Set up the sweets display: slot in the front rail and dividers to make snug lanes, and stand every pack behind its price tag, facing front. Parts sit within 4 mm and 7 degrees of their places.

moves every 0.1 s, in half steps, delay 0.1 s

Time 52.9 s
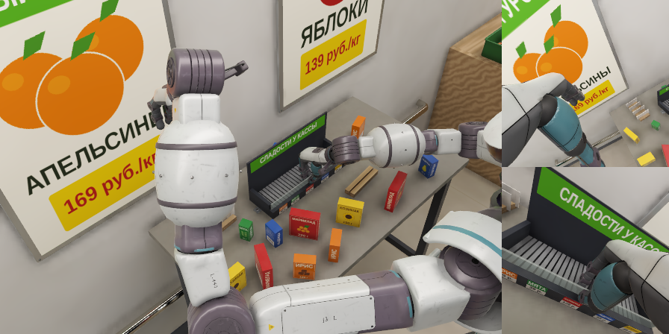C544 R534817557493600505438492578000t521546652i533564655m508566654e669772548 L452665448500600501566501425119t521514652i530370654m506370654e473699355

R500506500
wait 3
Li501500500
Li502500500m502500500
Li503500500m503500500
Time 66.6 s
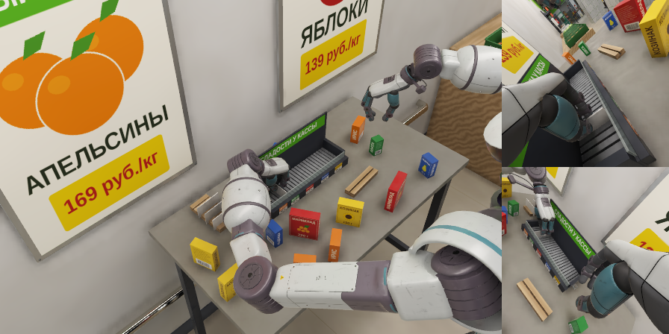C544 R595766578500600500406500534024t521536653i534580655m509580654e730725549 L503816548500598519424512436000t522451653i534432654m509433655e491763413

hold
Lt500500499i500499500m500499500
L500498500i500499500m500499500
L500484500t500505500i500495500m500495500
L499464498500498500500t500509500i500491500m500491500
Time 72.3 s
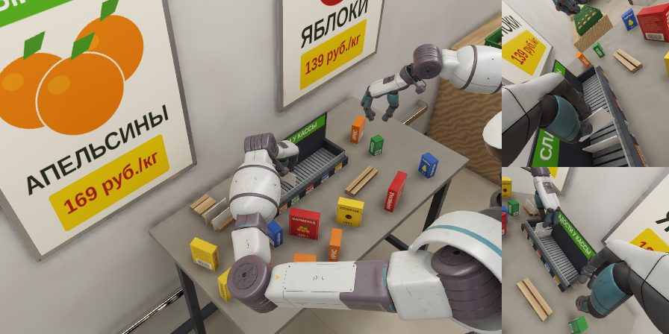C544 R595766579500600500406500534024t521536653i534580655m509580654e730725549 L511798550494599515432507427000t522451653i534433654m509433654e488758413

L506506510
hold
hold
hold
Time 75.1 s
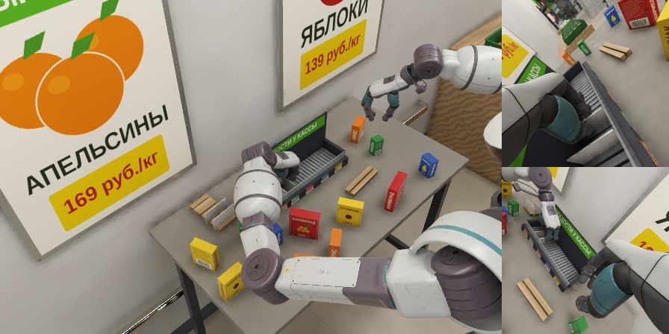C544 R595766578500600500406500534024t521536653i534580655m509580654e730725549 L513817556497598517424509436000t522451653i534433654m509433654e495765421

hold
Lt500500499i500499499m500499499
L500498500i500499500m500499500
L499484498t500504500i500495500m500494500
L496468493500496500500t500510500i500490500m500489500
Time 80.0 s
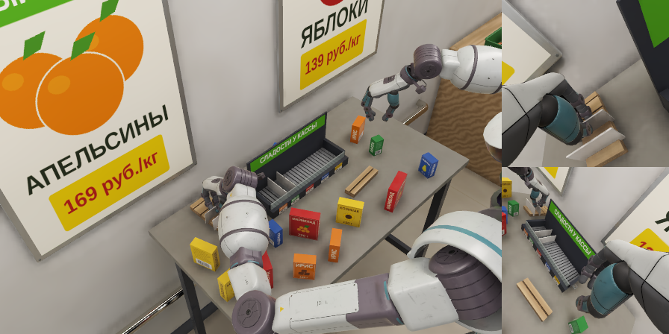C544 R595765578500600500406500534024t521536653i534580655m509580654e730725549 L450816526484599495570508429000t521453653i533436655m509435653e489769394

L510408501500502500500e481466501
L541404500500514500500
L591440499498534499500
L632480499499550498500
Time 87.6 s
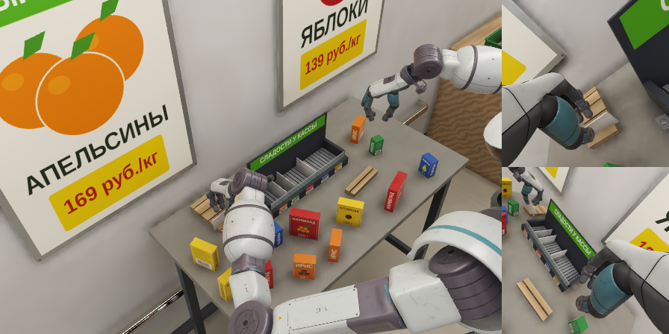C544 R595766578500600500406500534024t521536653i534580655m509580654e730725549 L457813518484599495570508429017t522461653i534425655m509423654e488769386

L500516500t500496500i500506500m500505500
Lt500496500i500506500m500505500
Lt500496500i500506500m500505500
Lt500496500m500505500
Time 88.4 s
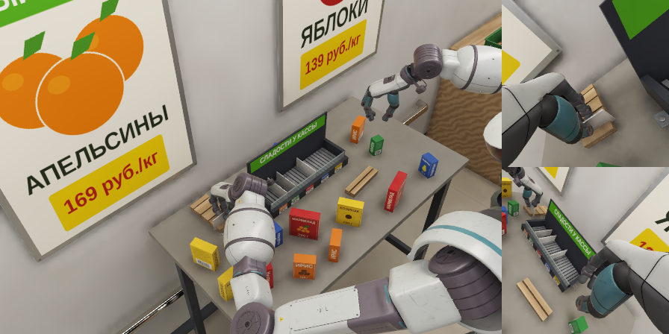C544 R595765578500600500406500534024t521536653i534580655m509580654e730725549 L457816518484599496570508429000t522454654i534434655m509433655e489770386

Lt503474489i496514494m499511494
Li496515494
hold
hold
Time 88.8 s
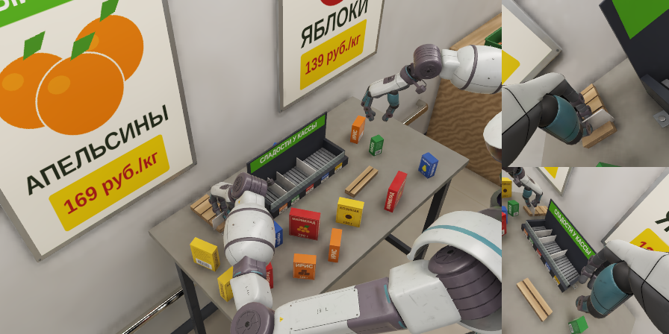C544 R595765578500600500406500534024t521536653i534580655m509580654e730725549 L457816518484599496570508429000t521452653i533435655m509434653e489770386

L500484500
L501462498
L500424500e481468503
L501396498e476458506
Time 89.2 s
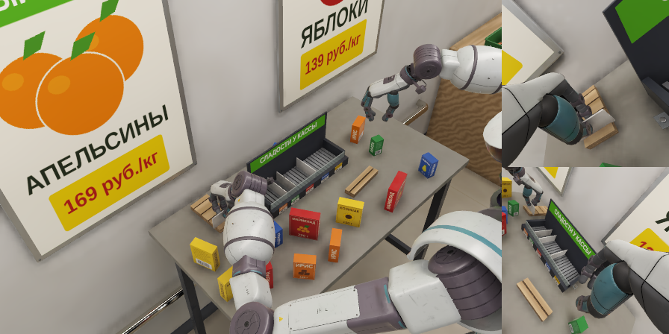C544 R594765578500600500406500534024t521536653i534580655m509580654e730725549 L457811518484599496570508429000t521452653i533435655m509434653e487767386

L502372501e474450512
L501364498e475450516
L501360498e474446520
L506366502499504498500e477448525
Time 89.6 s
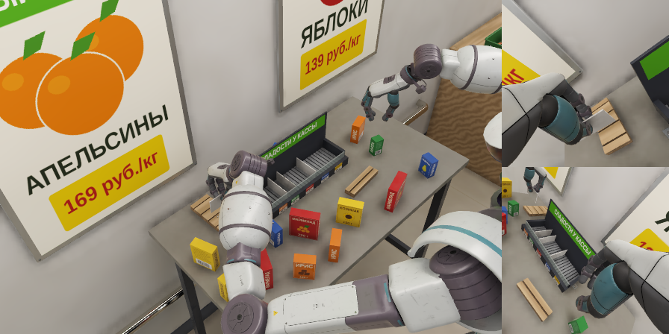C544 R595765578500600500406500534024t521536653i534580655m509580654e730724549 L457789518484599496570509429000t521452653i533435655m509434653e483760387

L533388523499518498500e485456533
L565420546498534499500e493470542
L594460566498548499500e502488546
L606486575498556499500e508500550
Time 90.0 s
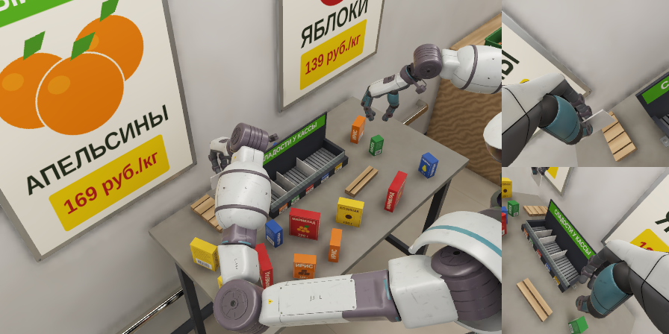C544 R595765578500600500406500534024t521536653i534580655m509580654e730725549 L465766524484599498558508419000t521452653i533435655m509434653e480751395

L615500582501562498500e513506553
L613502581501562498500e514506557
L613500581501562498500e517502562
L613500581501562498500
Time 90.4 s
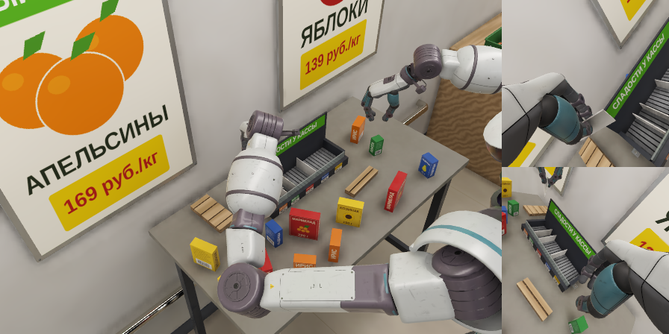C544 R595766578500600500406500534024t521536653i534580655m509580654e730725549 L488765540484599504520507402000t521452653i533435655m509434653e483752408

L615500582502562499500
L613500583502562499500
L613502583501562498500
L613500583501562498500
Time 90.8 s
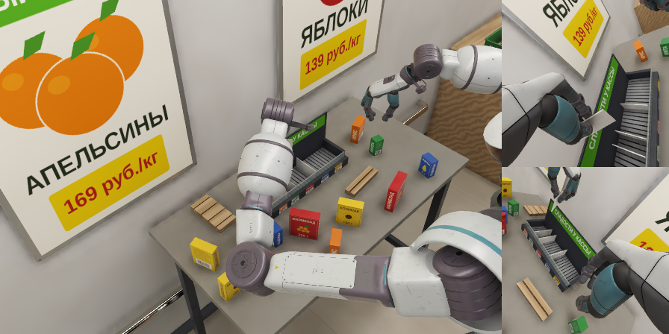C544 R595766578500600500406500534024t521536653i534580655m509580654e730725549 L508765555486599509483507402000t521452653i533435655m509434653e487751419

L613500583501562498500
L611502583501562498500
L605516579501558498500
L593536570502550499500
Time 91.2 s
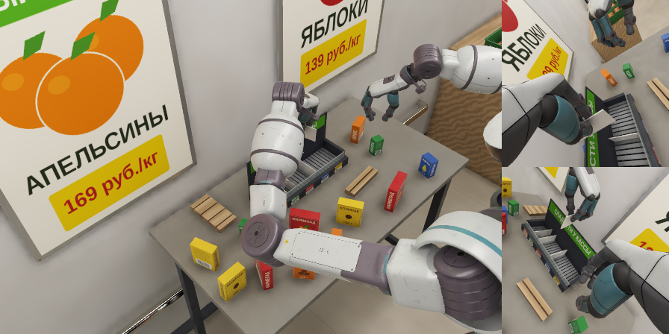C544 R595765578500600500406500534024t521536653i534580655m509580654e730725549 L531765571492599514443507418000t521452653i533435655m509434653e497749440

L559580544502532499500t504474490m499510496e549524544
L524614519e530546506
L500632500e519560482
L497622497m498511494e517558482
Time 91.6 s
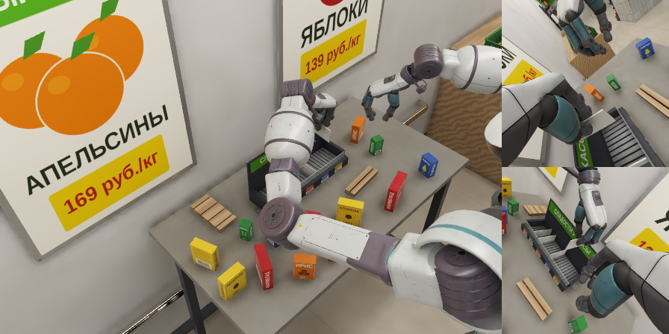C544 R595766579500600500406500534024t521536653i534580655m509580654e730724549 L545779582496599516425507435000t521452653i534435655m510433654e508753451

L496590499
L500558500500500500500
L502528501
hold
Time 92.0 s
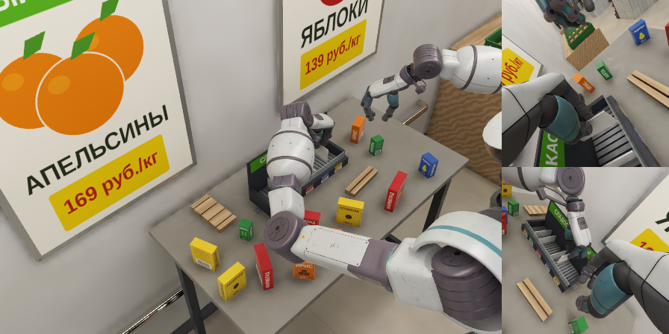C544 R594765578500600500406500534024t521536653i534580655m509580654e730725549 L544798581496599516425508434000t521451653i534435655m509433654e511762448

hold
hold
hold
L495502505505492495500
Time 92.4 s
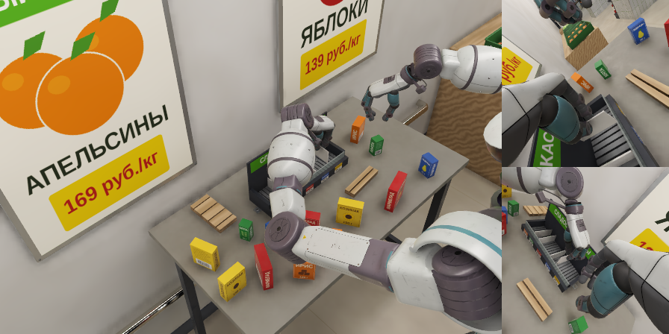C544 R595765578500600500406500534024t521536653i534580655m509580654e730725549 L545800581496599516425508434000t521451653i534435655m509433654e511762448

L491508510512486493500
L492528506515488491500t506475490m499512494
L498546499515494491500
L499558496512498495500
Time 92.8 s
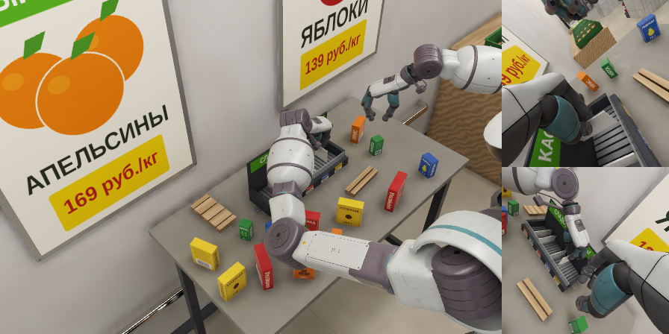C544 R595766578500600500406500534024t521536653i534580655m509580654e730725549 L544802583499598522430515430000t521451653i534435655m509433654e511766445

L502558494509500498500
L499538496
L495518495
L493504494
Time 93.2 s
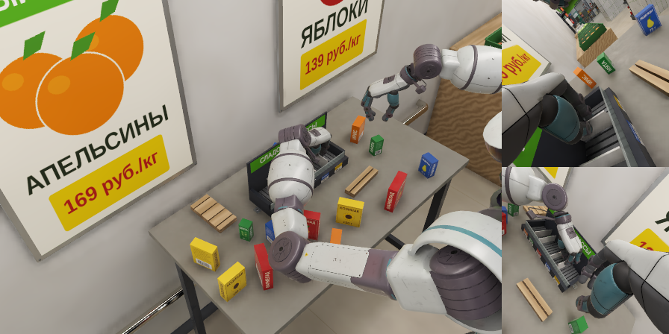C544 R595766578500600500406500534024t521536653i534580655m509580654e730725549 L543812582501596527431521431000t521451653i534435655m510433654e513774440

L495504495499500502500
L499504502495500503500
L504506509488500505500
L508512510488500505500
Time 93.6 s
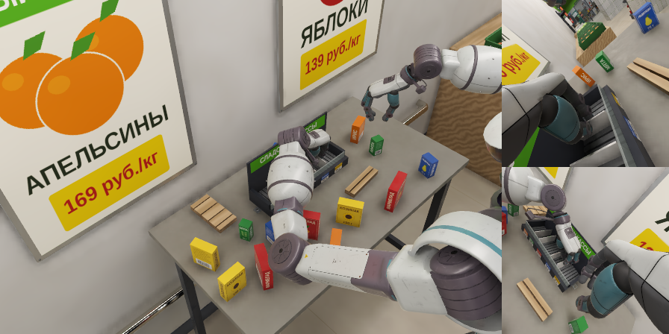C544 R595765578500600500406500534024t521536653i534580655m509580654e730725549 L543813582500596527431519431000t521451653i534435655m510433654e513774440

L508516508490500506500
hold
hold
L498502499
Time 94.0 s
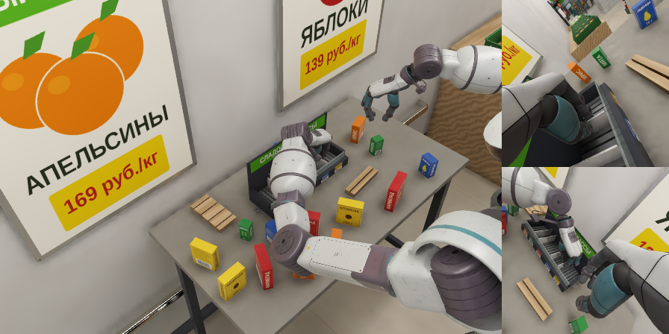C544 R595766578500600500406500534024t521536653i534580655m509580654e730725549 L544815583497598520430512430000t521451653i534435655m510433654e515771444

hold
hold
hold
Rt500498500i500502500m500503500 Lt504481493i497511495m498509495
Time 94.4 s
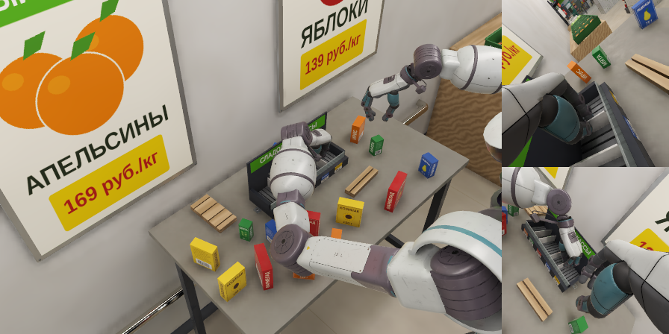C544 R595765578500600500406500534024t521536653i534580655m509580654e730725549 L543815583497598520430512430000t521451653i534435655m510433654e515771444

Rt500495500i500505500m500506500 L500500500t501494498i499504499m499503499
Rt500491500i500508500m500509500 Lt500501500i500499500m501500500
Rt500489500i500510500m500510500 L500500500m501499500
Rt500489500i500511500m500511500 L500500500i500499500
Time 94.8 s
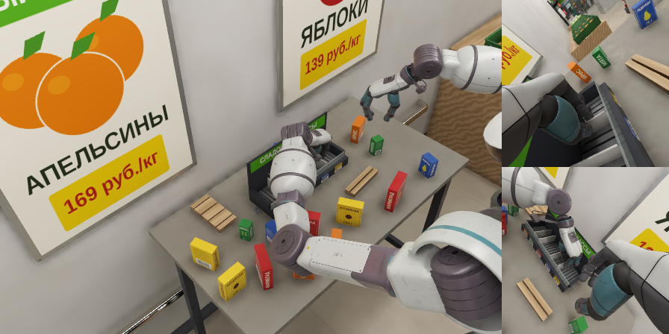C544 R595765578500600500406500534041t521527653i534588655m509589654e730725549 L543815583497598520430512430001t521454653i534434655m510432655e515771444

L500496500t501500500i500499500m500499500
L500484500t500503500i500497500m500497500
R498498499 L495466495500498500500t500507500i501488501m500493500
R491488494 L477448469498492499500t500511500i500488500m499491500e462484470
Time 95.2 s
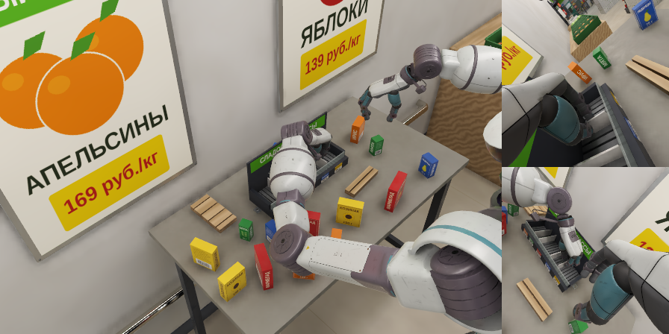C544 R595766578500600500406500534055t521520653i534596655m509596654e730725549 L543813583497598520430512430004t521455653i534431655m510429655e514771444

R479482486 L458440438499484498500t500507500i500492499e441488439
R446488463502500499500 L437446409497478497500t500503500
R414504442502502499500e423532534 L427456392497474495500
R391522428502502499500 L420464386495472495500t500499500
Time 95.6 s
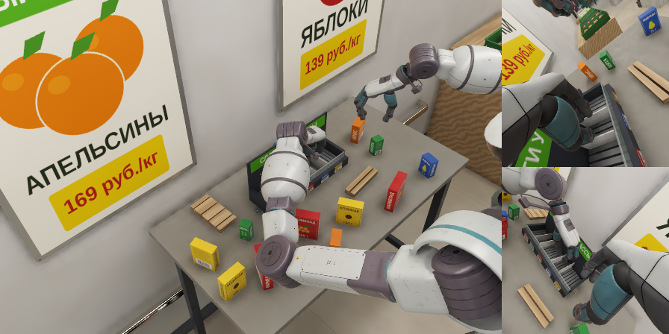C544 R588763574500600501406500535056t521520653i534596655m509596654e726726551 L535802570495598519439512422021t521463653i534421654m509421655e504769433

R385534427504502499500 L419466384495472495500i500501500
R383540424504502499500 L420464386495472497500
R385542425 L423464385495472497500
R385540425504502501500e372550516 L422462387495472497500
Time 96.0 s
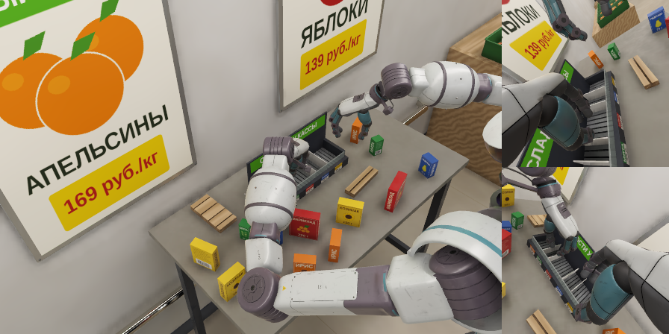C544 R565770559501600502407500536056t521520653i534596655m509596654e704737558 L518795547495599516456512411020t521462653i534422654m509421655e493769409

R385542425504502501500e370546507 L423464385493472494500e462472385
R383542424504502499500e368546501 L420464386493470494500
R383542424504502499500e366546490 L420462386495470497500
R384544422e366544484 L423466385495472497500
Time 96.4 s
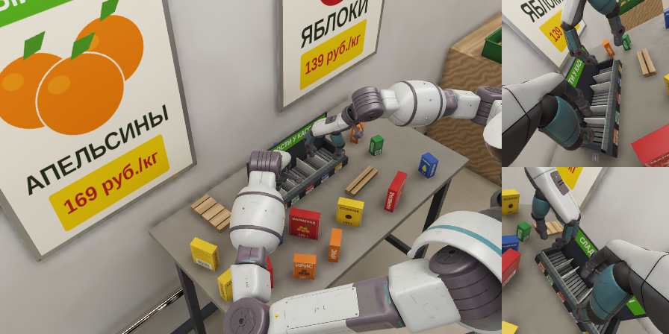C544 R542778544502600504407500538056t521520653i534596655m509596654e678747560 L503787523495599512476510404020t521462653i534422654m509421655e485764386

R386542423504502501500e370540476 L422462387495472497500
R385542425504502501500e370536468 L422464387495472497500
R385542425504502501500e372532460 L422462387495472497500
R385544425504502501500e375528455 L422466387495472495500
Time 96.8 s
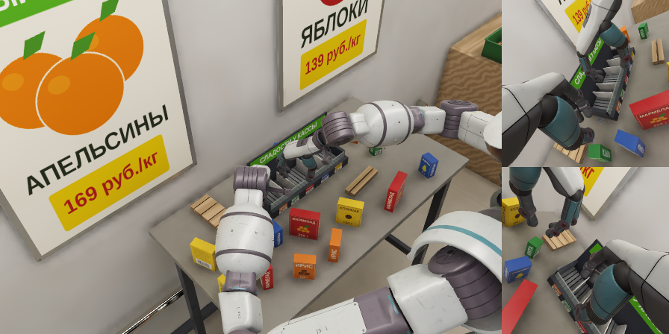C544 R515788527502600506408500539056t521520653i534596655m509596654e644756553 L485779497496600508498508400020t521462653i534422654m509421655e482753356

R387544425504502501500e377526449 L422464387495472495500
R385544425504502501500e381522442 L422464387495472497500
R387544425504502501500e384518437 L422462387495472497500
R393544429504502501500e393514433 L422464387495472497500
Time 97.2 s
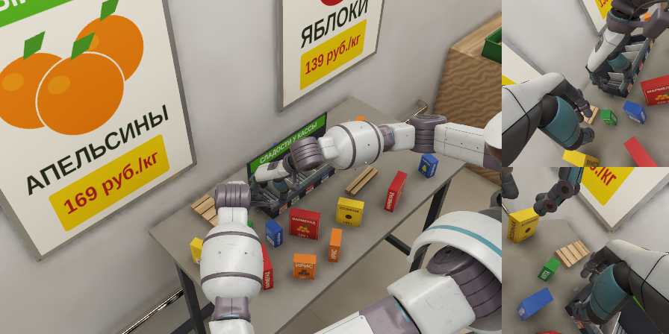C544 R495796514503600508409500540056t521520653i534596655m509596654e626760545 L472773477497600505515505401020t521462653i534422654m509421655e482743339

R405542438504502501500e407512437 L424464387495472497500
R431536455 L428466395495472497500
R459530475 L435470407497476497500
R484518492501500502500 L452476432499482498500
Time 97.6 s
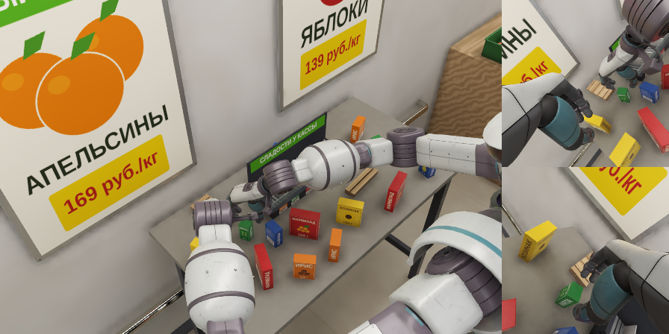C544 R478803502504599510409499542056t521520653i534596655m509596654e607762533 L456766454499600501534502406020t521462653i534422654m509421655e487726319

R496508501 L470484457498488499500
L487494480498494499500
hold
hold
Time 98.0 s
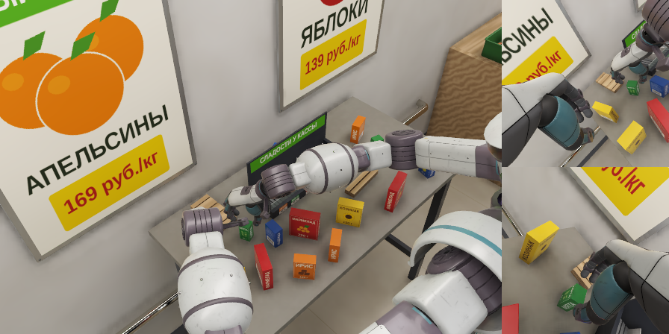C544 R477805502503599510409498542056t521520653i534596655m509596654e605763531 L451763446500600501541501409020t521462653i534422654m509421655e490716311

hold
hold
R499514504500506500500t500505500i500496500m500497500
R498532506500510500500t500508500i500493500m500493500
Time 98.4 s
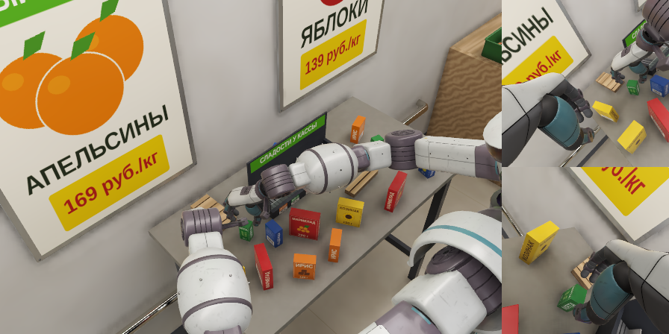C544 R477805502503599510409498542056t521520653i534596655m509596654e605763531 L451763446500600501541501409020t521462653i534422654m509421655e490716311

R497544503t500511500i500490500m500490500
R498540501t500511500i500489500m500489500
R499526502t500510500i500489500m500489500
R502516501500502500500t500499500i500496500m500499500
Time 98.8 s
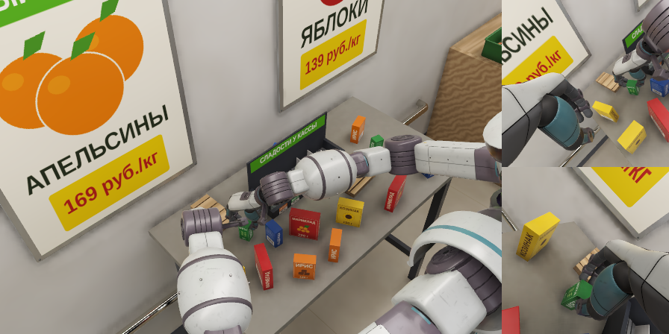C544 R476813503503599510411498545034t521530654i534585655m509585655e605767529 L451763446500600501541501409020t521462653i534422654m509421655e490716311

Rt501504499i499499499m500499499
Rt501511497i499497498m500497498
Rt502515496i499495498m500495498
hold
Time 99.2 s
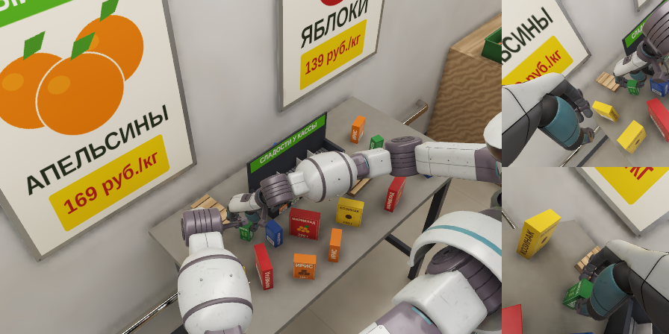C544 R477814503503599510411498546034t521531653i534585654m509585654e605768528 L451763446500600501541501409020t521462653i534422654m509421655e490716312

Rt501514497i499492499m499493498
R499492502500498500500
R501478504e497484510
R508458519500488500500m500493498e511472530
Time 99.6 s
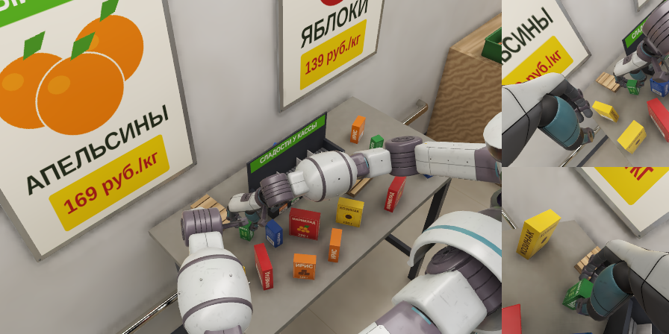C544 R477812503503599510411498545033t521531653i533584655m509585654e605766529 L451763446500600501541501409020t521462653i534422654m509421655e490716311

R522438541500472500500e536460553
R542432569500454500500e567452575
R558434594498440499500
R565446606498430499500
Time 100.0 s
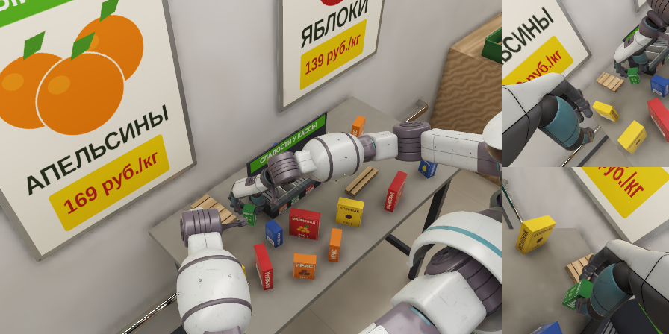C544 R483800515501599512402498519033t521531653i533584655m509585654e617757542 L451763446500600501541501409020t521462653i534422654m509421655e490716311

R565458608498428499500
R562464603498430499500
R559472598496432499500
R558476596496434499500e551456534
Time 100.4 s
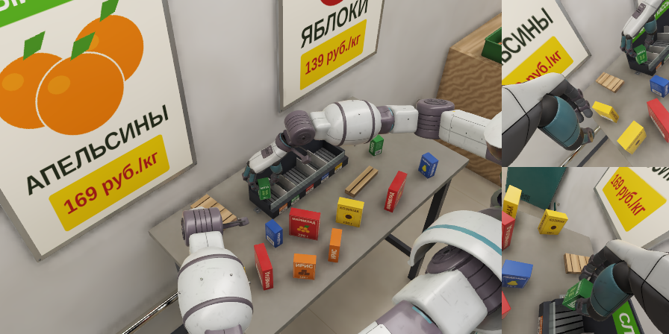C544 R495793533496599511403499476033t521531653i533584655m509585654e631750552 L451763446500600501541501409020t521462653i534422654m509421655e490716311

R556488595496436499500e533466523
R554502595498440499500e518482511
R539520566496456499500
R520528536498476499500
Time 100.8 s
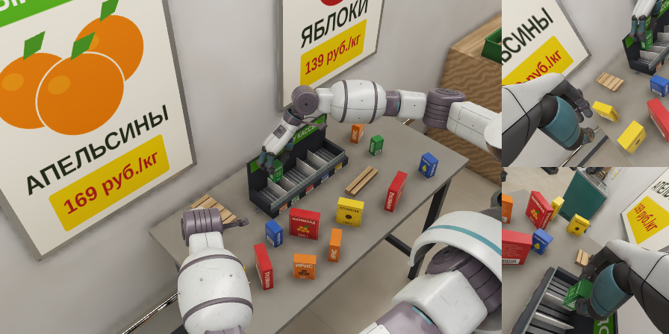C544 R505792551491599508422498438033t521531653i533584655m509585654e638744557 L451763446500600501541501409020t521462653i534422654m509421655e490716311

R506524510
L499500498
hold
hold
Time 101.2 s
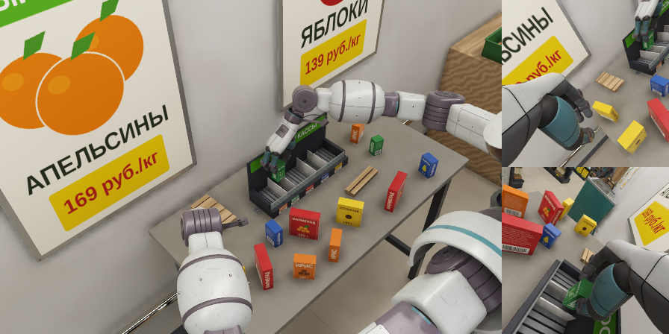C544 R506795554491599507426498433033t521531653i533584655m509585654e638746556 L451763446500600501541501409020t521462653i534422654m509421655e490716311

hold
hold
R503506505493502504500
R508512510487502511500
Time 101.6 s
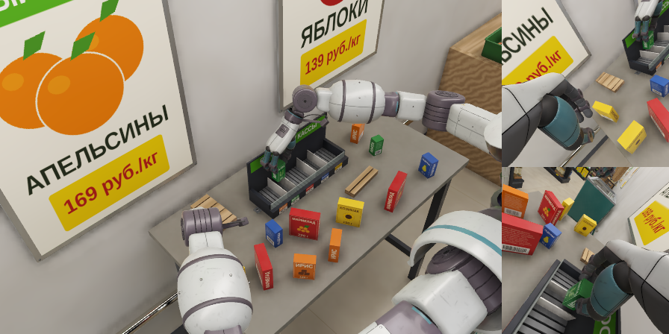C544 R507795554491599506425498433033t521531653i533584655m509585654e638746556 L451763446500600501541501409020t521462653i534422654m509421655e490716311

R512518516484502514500
R512516516484502514500
R510510511
R507510506
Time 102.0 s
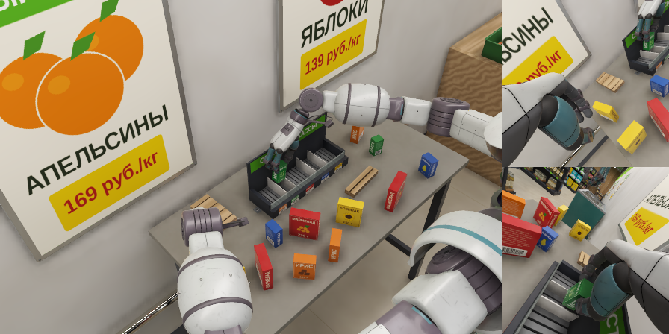C544 R508798556482598496425484436033t521531653i533584655m509585654e643752555 L451763446500600501541501409020t521462653i534422654m509421655e490716311

R499508498505500495500
R492516492509500490500
R487528488512500487500
R486544490512500487500e470490496
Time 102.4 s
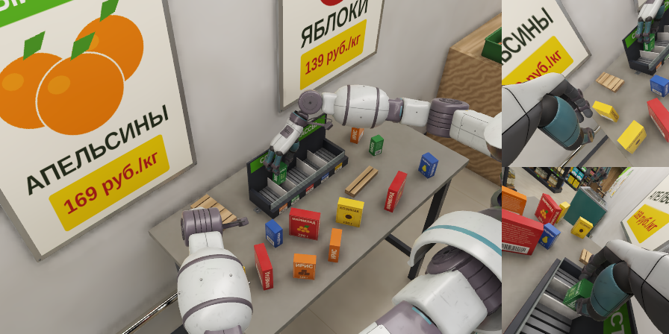C544 R508802555487599500424491435033t521531653i533584655m509585654e641752555 L451763446500600501541501409020t521462653i534422654m509421655e490716311

R491546494509500490500
R497536497
R502520499
R502508499
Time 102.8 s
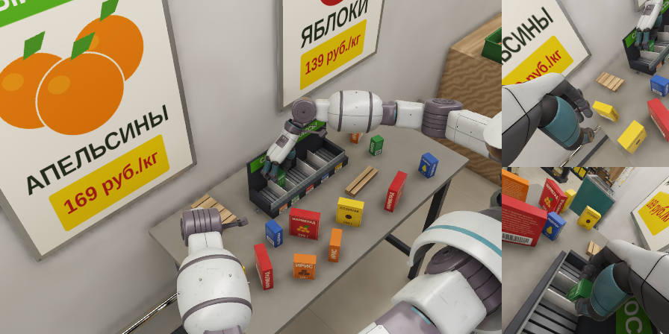C544 R507809555492600504424497435033t521531653i533584655m509585654e638752554 L451763446500600500541501409020t521462653i534422654m509421655e490716311

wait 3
Rt500507499i500496499m500497499
R500500500t500501500i500501500m500499500
Rt500499500m500501500
Ri500501500
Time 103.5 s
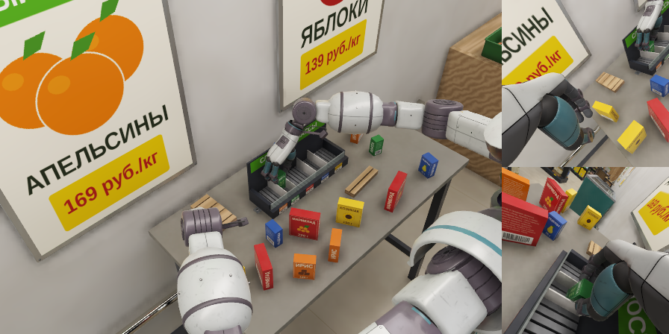C544 R507809555492600504424496435035t521530653i534585655m509586655e638752554 L451763446500600501541501409020t521462653i534422654m509421655e490716311

Rt500499500i500501500m500501500
R500496500i500501500m500501500
R500482500t500495500i500505500m500505500
R502460501t500491500i500509500m500508500
R506422502500504500500i500509500m500508500
